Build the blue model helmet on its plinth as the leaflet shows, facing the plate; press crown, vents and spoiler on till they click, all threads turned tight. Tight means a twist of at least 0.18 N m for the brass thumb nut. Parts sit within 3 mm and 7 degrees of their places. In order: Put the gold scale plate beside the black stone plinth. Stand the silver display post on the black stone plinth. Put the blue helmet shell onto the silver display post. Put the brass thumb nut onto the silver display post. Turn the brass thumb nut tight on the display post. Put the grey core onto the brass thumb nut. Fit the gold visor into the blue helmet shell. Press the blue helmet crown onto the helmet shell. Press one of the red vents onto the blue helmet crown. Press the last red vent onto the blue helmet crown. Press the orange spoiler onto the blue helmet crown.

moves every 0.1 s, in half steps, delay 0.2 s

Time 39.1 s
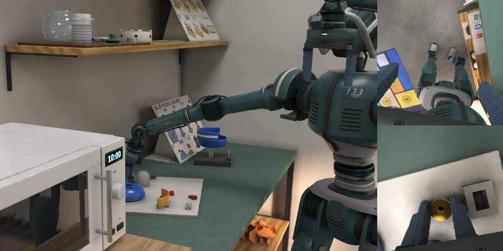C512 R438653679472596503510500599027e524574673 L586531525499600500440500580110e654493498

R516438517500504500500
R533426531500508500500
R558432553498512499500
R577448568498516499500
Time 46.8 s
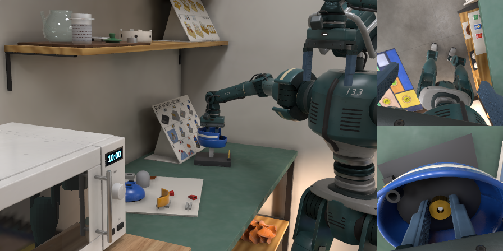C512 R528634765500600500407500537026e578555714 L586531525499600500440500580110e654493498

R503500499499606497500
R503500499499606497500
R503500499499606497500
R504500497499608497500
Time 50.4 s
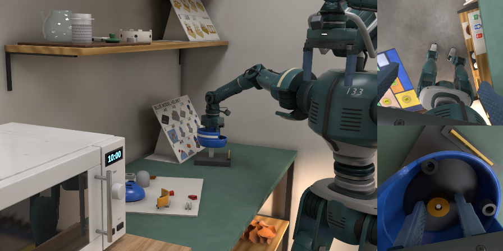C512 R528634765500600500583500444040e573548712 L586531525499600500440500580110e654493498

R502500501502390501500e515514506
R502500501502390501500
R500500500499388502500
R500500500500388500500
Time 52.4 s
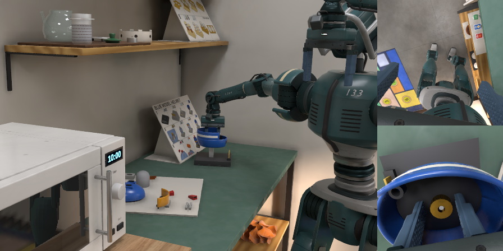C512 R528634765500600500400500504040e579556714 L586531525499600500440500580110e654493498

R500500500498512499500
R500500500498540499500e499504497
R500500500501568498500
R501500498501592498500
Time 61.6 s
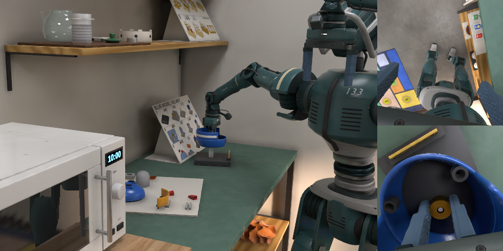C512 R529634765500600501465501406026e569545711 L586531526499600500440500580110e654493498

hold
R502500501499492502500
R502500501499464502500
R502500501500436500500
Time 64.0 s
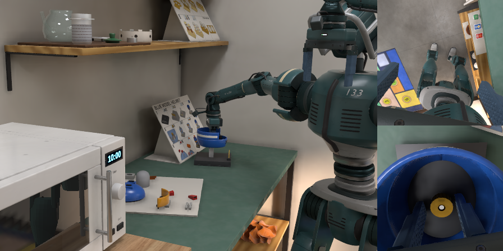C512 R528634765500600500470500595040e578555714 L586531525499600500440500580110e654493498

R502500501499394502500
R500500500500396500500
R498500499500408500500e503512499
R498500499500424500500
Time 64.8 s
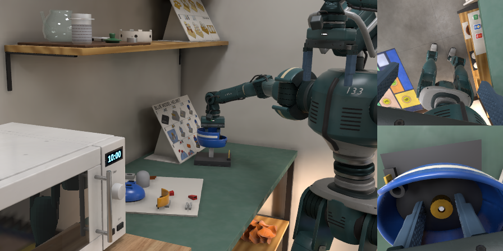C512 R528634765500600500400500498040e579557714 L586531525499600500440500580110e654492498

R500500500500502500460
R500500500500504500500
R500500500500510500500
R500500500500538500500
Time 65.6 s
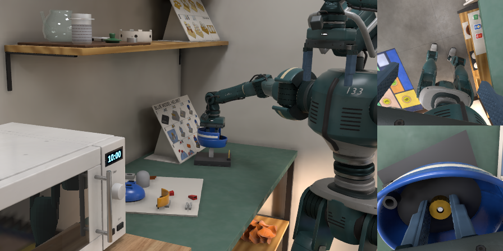C512 R528634765499600500411500546027e578556714 L586531525499600500440500580110e654492498

R503500499501616498500e502496501
R503500499499616497500
R503500499498616499500
R503500499499614497500
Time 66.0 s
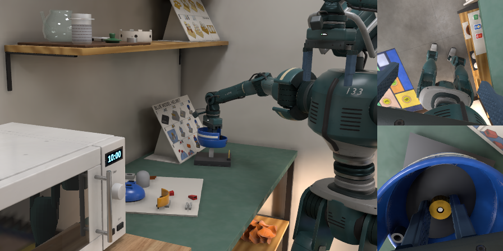C512 R528634765499600501479499598027e578555714 L586531525499600500440500580110e654493498

R501500498499614497500
R501500498498618499500
R501500498498618499500
R501500498499616497500e494496499
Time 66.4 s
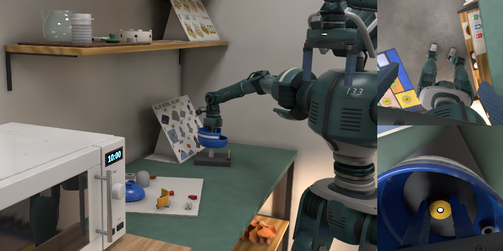C512 R528634765499600500562500578027e576552713 L586531525499600500440500580110e654493498

R500500500499614497500
R500500500501614498500
R500498500501616498500
R501498498499616497500
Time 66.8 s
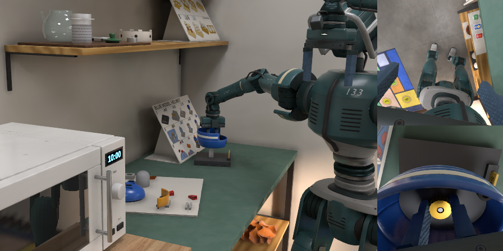C512 R528634765500600500600500501027e575551713 L586531525499600500440500580110e654493498

R501500498498616499500
R501500498498616499500e492494498
R501500498499614497500
R501500498497616496500
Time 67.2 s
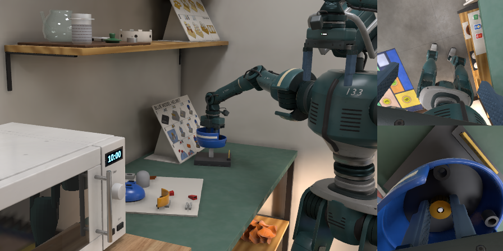C512 R528634765499600501564501423027e573548712 L586531525499600500440500580110e654493498

R501500498498614499500
R500498496498602499500
R500498496496584498500e490498497
R500500496498550499500
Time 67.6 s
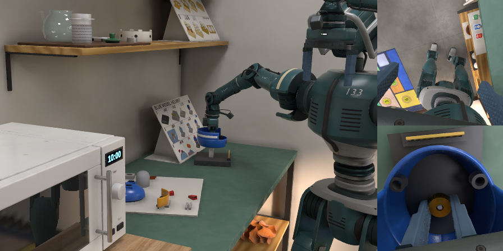C512 R529634765500600501486501401028e570546711 L586531526499600500440500580110e654493498

hold
hold
hold
R497498496497502501524
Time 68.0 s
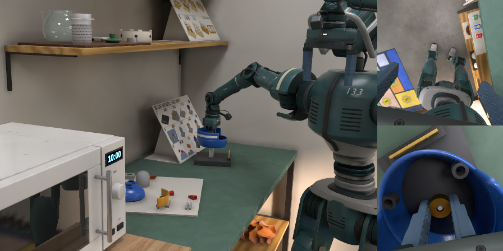C512 R529634765500600501465501406026e569545711 L586531526499600500440500580110e654493498

hold
hold
R500494500
R500478500
R500456500
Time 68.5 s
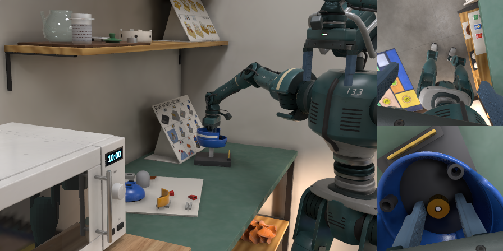C512 R528634765500600500464500407050e569545711 L586531525499600500440500580110e654493498

R500426500500498500500
R497404494500494500500
R477410467500474500500
R452434436500450500500e515448488
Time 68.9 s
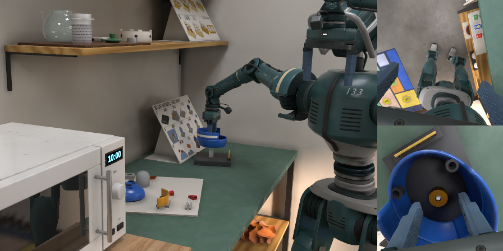C512 R528621765500600500465500406050e572535710 L586531526499600500440500580110e654493498

R436472416500434500500
R427504407500424500500
R425520402498422499500
R425524402498422499500
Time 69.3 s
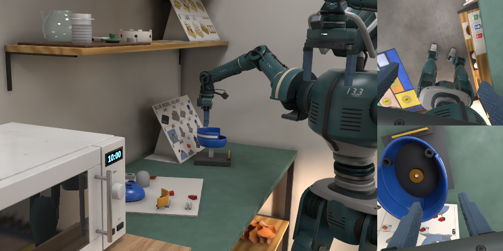C512 R517610750500600501505501400050e572527708 L586531525499600500440500580110e654493498

R425524402500422500500e470520497
R426524404499424502500
R424524403499422502500
R426524404500422500500
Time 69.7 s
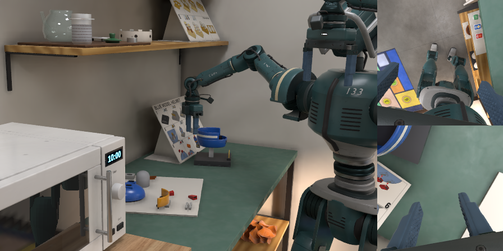C512 R500615728500600501561500421050e565530707 L586531525499600500440500580110e654493498

R426522404500424500500
R426522404500424500500
R425524402500422500500
R426524404499424502500
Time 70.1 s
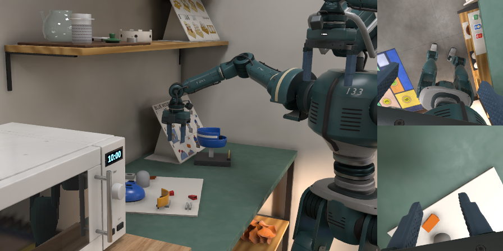C512 R484620706500600500595500470050e552540703 L586531525499600500440500580110e654493498

R426524404499424502500
R428526405500426500500
R433532413500432500500
R443536424500442500500e450558437
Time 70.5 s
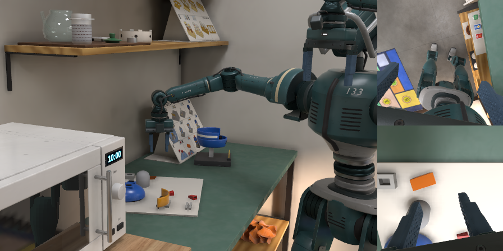C512 R467626684500600500595500530050e538557694 L586531525499600500440500580110e654493498

R463538451499462502500
R483534480499482502500
R496522498
hold
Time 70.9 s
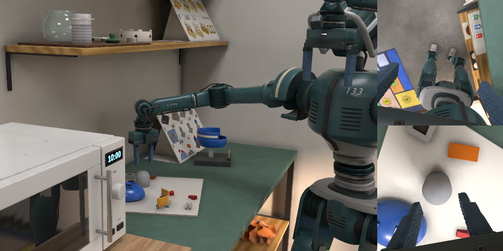C512 R457634670500600500578500562050e529566684 L586531525499600500440500580110e654492498

hold
R500500500500500500500
R500500500
R500500500500500500522
R500506500
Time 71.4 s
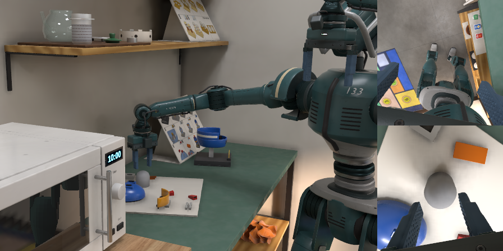C512 R457635670500600500578500563050e529567684 L586531525499600500440500580110e654492498

R500514500
R500524500
R500532500
R500542500
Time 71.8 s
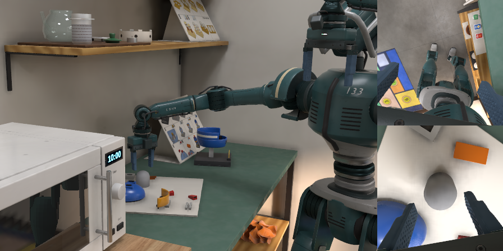C512 R457637670500600500578500563072e529568683 L586531525499600500440500580110e654492498

R500546500
R500540500
R500528500
R500514500
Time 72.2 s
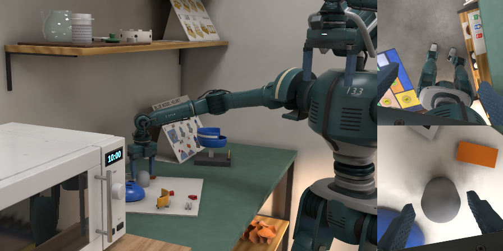C512 R457647670500600500578500563072e528572680 L586531525499600500440500580110e654492498

hold
hold
hold
R500500500500500500460
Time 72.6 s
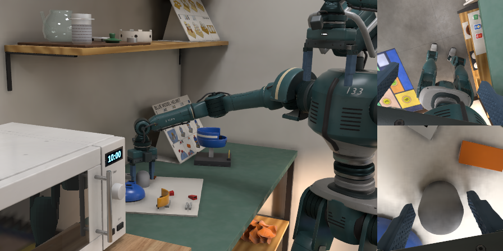C512 R457649670500600500578500563072e528573680 L586531525499600500440500580110e654492498

R503502499500500500460
R503502499500500500460
R500500500500500500460
R500500500500500500460
R501498503500500500490
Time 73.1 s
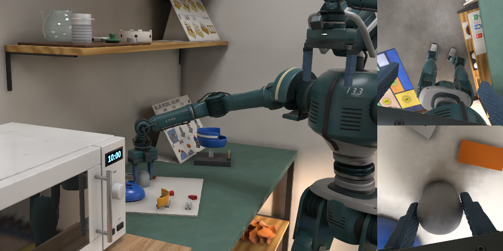C512 R457650670500600500578500563053e528573680 L586531525499600500440500580110e654492498

R509488514500504500490
R522474527500508500490
R536456548500512500500
R549442565500516500500
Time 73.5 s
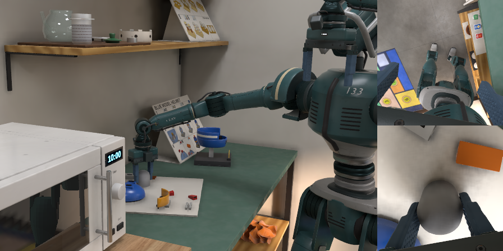C512 R458648672500600500579500561053e530570684 L586531525499600500440500580110e654492498

R556434575500520500500
R558430578500522500500
R562428580498522499500e559410543
R563428581498522499500e559418534
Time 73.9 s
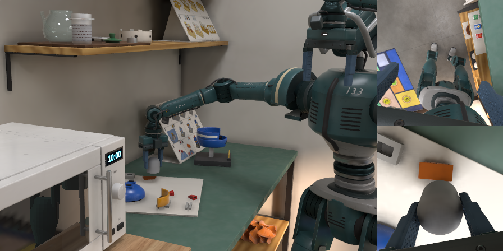C512 R469635687499600500586500550053e541552698 L586531526499600500440500580110e654492498

R563432581498522499500
R564434584500522500500
R567444587501524498500
R569454591499526497500
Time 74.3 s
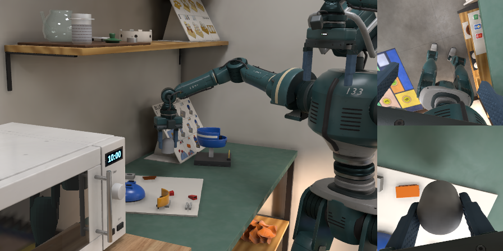C512 R483620705499600500594501535053e555534704 L586531526499600500440500580110e654492498

R570466594498526499500
R573474597500526500500e553482512
R575482598500526500500e548492512
R574490596500526500500e537500511
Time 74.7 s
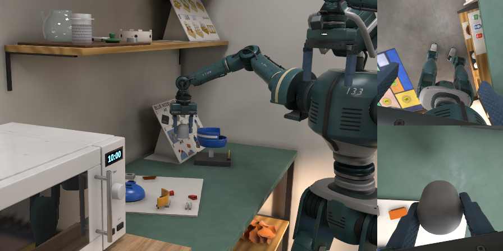C512 R499610726500600500599501515053e567527706 L586531525499600500440500580110e654493498

R575496598500526500500e530508511
R573498597500526500500e525516513
R568498593501524498500
R562500580501522498500
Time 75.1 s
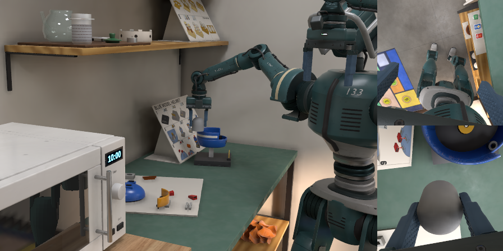C512 R515608748499600499600501495053e575528709 L586531525499600500440500580110e654493498

R544502557500516500500
R530500538500512500500
R515500519
R503500506
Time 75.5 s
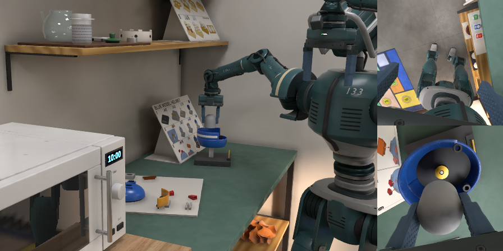C512 R527608764499600499598501480053e576533710 L586531525499600500440500580110e654493498

hold
R500498500
hold
hold
R500518500
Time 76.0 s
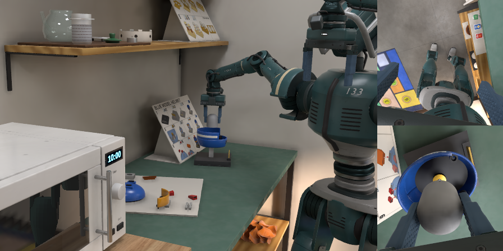C512 R528608765500600499598500479053e576533710 L586531525499600500440500580110e654493498

R500540500
R497556501
R499564502501500498500
R499556502
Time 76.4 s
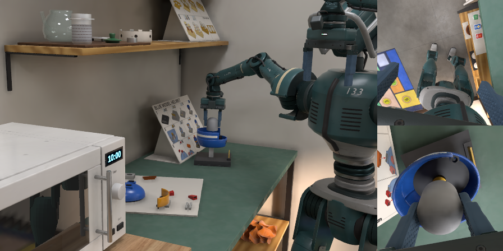C512 R528616765499600499598500479053e575537711 L586531525499600500440500580110e654493498

R499538502
R500524500
R501516498
R500514500
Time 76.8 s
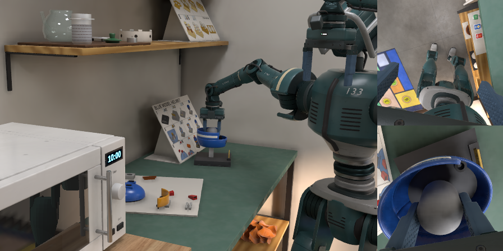C512 R528626765500600500598500479053e572542712 L586531525499600500440500580110e654493498

R500516500
R500518500
R500518500
hold
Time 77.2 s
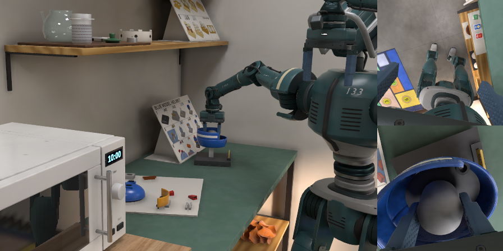C512 R528629765500600500598500479053e571545712 L586531525499600500440500580110e654493498

hold
R498502499
hold
R500502500500500500511
hold
R500500500
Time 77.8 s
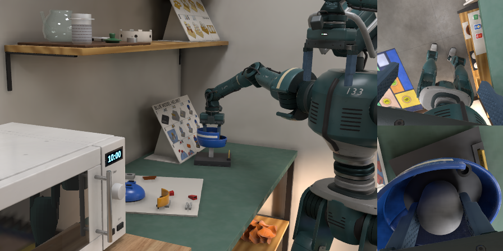C512 R528630765501600500598499479053e571545712 L586531525499600500440500580110e654493498

hold
R500494500
R500478500
R500454500
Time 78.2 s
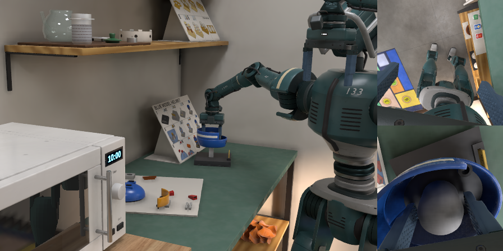C512 R528630765500600500598499479064e571545712 L586531525499600500440500580110e654493498

R501424498
R498402490e526446493
R488412458
R477434420499498502500
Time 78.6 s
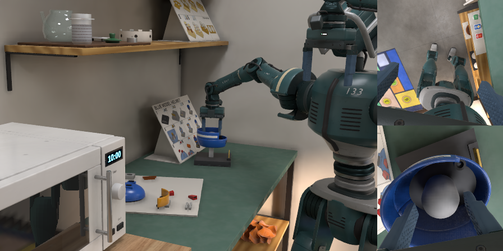C512 R528617765501600500598499479064e575536711 L586531526499600500440500580110e654493498

R466474394500496500500
R462506383500496500500
R462522380498496499500
R462524380e487474486
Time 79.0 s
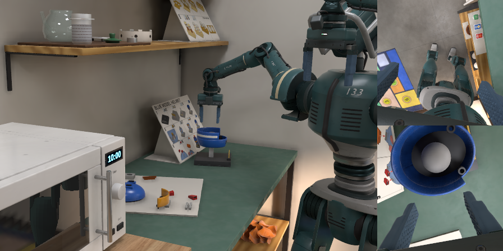C512 R523607746500600501598500480064e579521706 L586531525499600500440500580110e654493498

R461526377500496500500e480482487
R462526380
R463526378499496502500
R463524381
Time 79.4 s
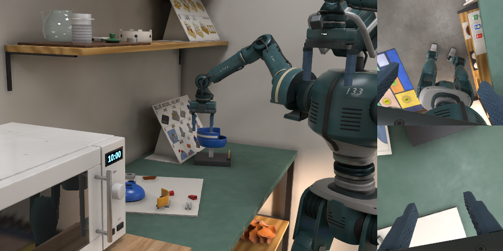C512 R514612719500600501599500483064e574516703 L586531525499600500440500580110e654493498

R462524380500496500500
R462524380e445514489
R463524378500498500500
R462524380499498502500
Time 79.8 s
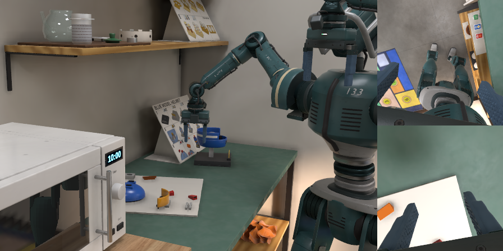C512 R506617692500600501599500486064e562516699 L586531525499600500440500580110e654493498

R462524383499496502500
R463524381
R463524381500498500500e438592497
R464524384500496500500e444632502
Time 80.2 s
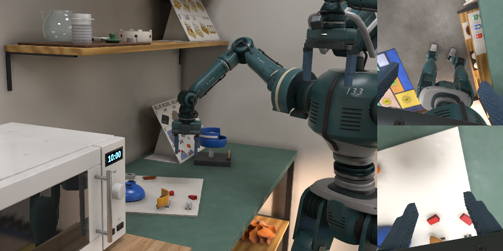C512 R498623665500600501599500488064e548525696 L586531525499600500440500580110e654492498

R467520399
R472516420e473676486
R474518425e477664463
R472526415499498502500
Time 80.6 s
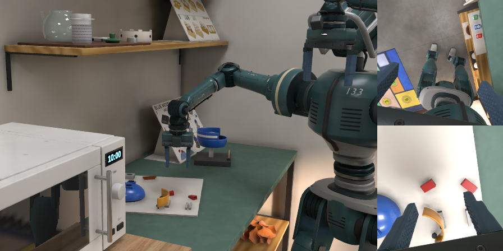C512 R491628642500600501600500490064e539560695 L586531525499600500440500580110e654493498

R474534409500496500500
R481538433
R491538466
R498524490
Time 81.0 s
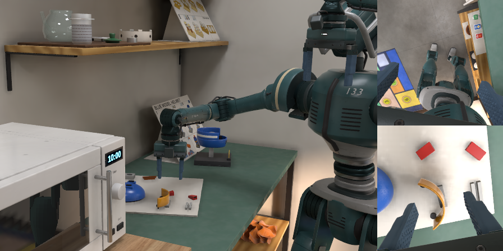C512 R485634623500600500600500492064e532583680 L586531525499600500440500580110e654493498

hold
hold
hold
R503516499500500500462
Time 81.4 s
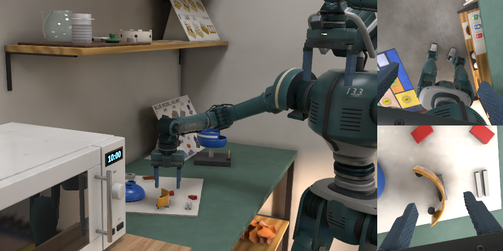C512 R485638621500600501600500492064e532585679 L586531525499600500440500580110e654493498

R507532499
R504538500
R502536501
R501532498
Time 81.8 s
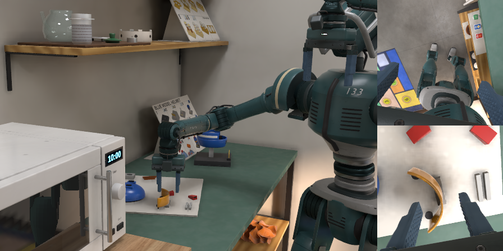C512 R485644621500600501600500492042e533587679 L586531525499600500440500580110e654493498

R500522500
R500512500
hold
hold
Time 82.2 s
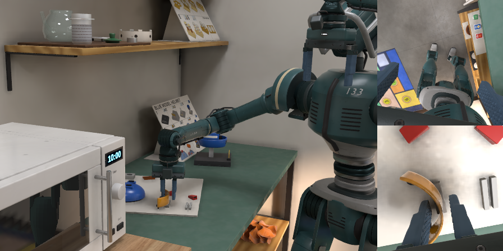C512 R485649621500600501600500492026e534588678 L586531525499600500440500580110e654493498

hold
R502500501500500500474
R502502501
R502502501
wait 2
